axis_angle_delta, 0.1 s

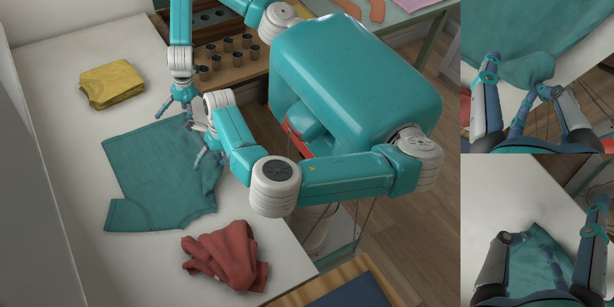R 334 -333 819, 0 0 -100, 9 100 0, 28, tips 0 -21 123, 93 0 111, 0 21 123, -94 0 110. L 337 -80 865, 0 0 -100, 1 -100 0, 1, tips 0 6 124, 75 0 122, 0 -9 124, -84 0 118. Base. Camera 644 559 1799, -29 -54 -79, -89 46 1

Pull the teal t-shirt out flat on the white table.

right position: 0.0 -0.1 0.1; rotation: 0.00 0.01 -1.00 7.0; gripper: 2.8; thumb: 0.0 0.0 0.0; index: 0.3 0.0 -0.3; middle: 0.0 0.1 0.0; ring: -0.1 0.0 -0.1
left gripper: 0.0; thumb: 0.0 -2.6 -1.9; index: 0.0 0.0 0.0; middle: 0.0 3.4 -2.9; ring: -0.1 0.0 0.0
